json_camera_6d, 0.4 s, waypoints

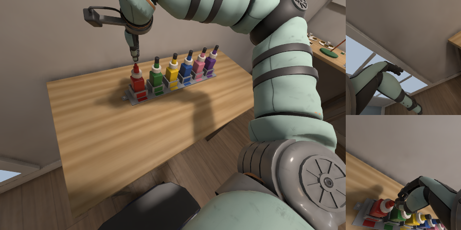R -119 -187 372, -17 54 83, -21 -84 50, 11, tips 13 27 105, 18 50 105, 3 51 105. L -500 57 6, -17 54 83, 75 61 -24, 81, tips 13 10 103, 18 -89 104, 3 -90 105. Base. Camera 406, 17 -54 -83
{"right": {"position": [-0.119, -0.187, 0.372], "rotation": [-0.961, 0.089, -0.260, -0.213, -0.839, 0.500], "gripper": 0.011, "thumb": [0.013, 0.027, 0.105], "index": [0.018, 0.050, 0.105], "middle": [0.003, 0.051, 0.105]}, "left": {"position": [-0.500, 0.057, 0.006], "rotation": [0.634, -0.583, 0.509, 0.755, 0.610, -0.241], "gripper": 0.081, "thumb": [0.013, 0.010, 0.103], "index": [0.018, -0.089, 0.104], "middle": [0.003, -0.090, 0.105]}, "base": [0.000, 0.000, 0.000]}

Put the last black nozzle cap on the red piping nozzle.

{"right": {"position": [-0.123, -0.180, 0.383], "rotation": [-0.961, 0.089, -0.260, -0.213, -0.839, 0.500], "gripper": 0.000, "thumb": [0.013, 0.030, 0.104], "index": [0.018, 0.048, 0.105], "middle": [0.004, 0.050, 0.105]}, "left": {"position": [-0.500, 0.057, 0.006], "rotation": [0.637, -0.578, 0.510, 0.751, 0.613, -0.244], "gripper": 0.081, "thumb": [0.013, 0.010, 0.103], "index": [0.018, -0.089, 0.104], "middle": [0.003, -0.090, 0.105]}, "base": [0.000, 0.000, 0.000]}
